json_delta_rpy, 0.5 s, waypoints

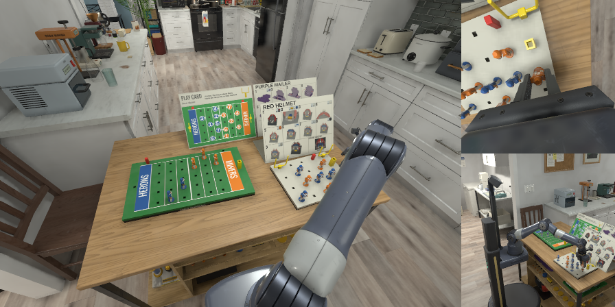R 465 -526 88, 18 1 -98, 7 -100 1, 29. Base. Head -14 44. Camera 21 131 726, 70 -18 -69, -25 -97 0

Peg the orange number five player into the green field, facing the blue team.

{"arm": {"position": {"x": 12.0, "y": 66.8, "z": 66.5}, "rotation": {"roll": 0.8, "pitch": 1.2, "yaw": -10.8}, "grip": 0.00}}
